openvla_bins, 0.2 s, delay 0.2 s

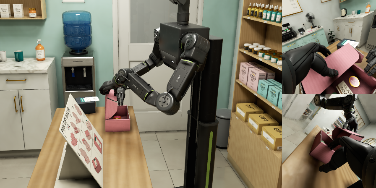R -123 67 1990, -5 98 -18, -5 -18 -98, 66, tips 12 0 104, 20 79 105, 5 79 105, -8 34 55, -18 33 50. L -180 -3 1803, -6 69 72, 98 18 -8, 52, tips 13 -5 104, 20 -70 106, 6 -69 106, -8 -34 54, -18 -33 49. Base. Camera 768, 1 -95 -32

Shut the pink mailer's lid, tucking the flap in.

128 128 128 128 128 128 161 128 128 128 128 128 128 128 128 128 128 128 128 128 128 128 144 136 131 117 120 150 174 128 126 128 128 129 128 128 128 128 128 128 128 128 128 128 128 128 128
